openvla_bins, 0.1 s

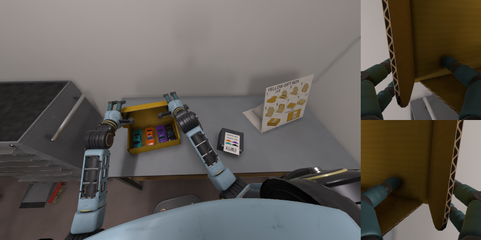R -56 -97 631, -37 -48 79, -14 -82 -56, 56, tips 19 -36 131, 19 36 131, -19 36 131, -19 -36 131. L -289 -54 596, -5 -55 83, 2 83 55, 56, tips 19 37 132, 19 -35 131, -19 -36 131, -19 36 131. Base. Head -12 53. Camera 654, 0 -60 -80

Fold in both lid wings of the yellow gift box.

132 130 127 128 115 111 124 128 128 128 128 128 128 128 128 128 128 128 128 125 131 126 128 141 145 126 128 128 128 128 128 128 128 128 128 128 128 128 128 128 128 128 128
